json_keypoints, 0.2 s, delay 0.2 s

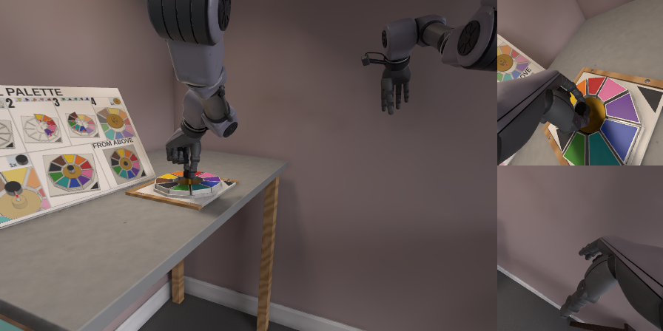R 505 -191 241, 0 -17 -99, 98 -22 4, 96, tips 15 -12 123, 26 105 124, 5 106 125, -16 106 122, -40 102 103. L 303 379 48, -1 0 -100, -71 -70 1, 10, tips 14 -29 124, 22 -64 124, 5 -43 67, -12 -41 59, -27 -38 54. Base. Camera -475 128 286, 96 10 -25, 12 -99 5
{"right": {"points": [504.8, -171.5, 359.3, 448.1, -178.7, 238.9, 561.2, -204.0, 243.0], "thumb": [15.0, -12.1, 123.1], "index": [25.9, 105.4, 124.4], "middle": [5.0, 106.3, 125.3], "ring": [-16.1, 106.2, 121.7], "little": [-39.7, 102.0, 103.2]}, "left": {"points": [304.2, 378.9, 168.2, 292.5, 368.2, 48.4, 313.6, 388.9, 48.1], "thumb": [14.4, -29.0, 123.6], "index": [22.0, -63.5, 124.3], "middle": [5.0, -43.5, 67.1], "ring": [-11.5, -40.8, 59.1], "little": [-27.2, -37.8, 54.4]}, "base": [0.0, 0.0, 0.000]}

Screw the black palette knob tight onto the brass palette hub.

{"right": {"points": [504.9, -171.0, 359.4, 448.4, -178.3, 239.0, 561.5, -203.7, 243.2]}, "left": {"points": [304.4, 381.1, 168.5, 294.6, 380.2, 48.5, 314.5, 382.3, 48.5], "thumb": [17.0, -46.0, 118.7], "index": [21.0, -49.3, 119.5], "middle": [5.0, -43.5, 64.1], "ring": [-11.5, -41.8, 56.1], "little": [-27.2, -38.8, 52.4]}}
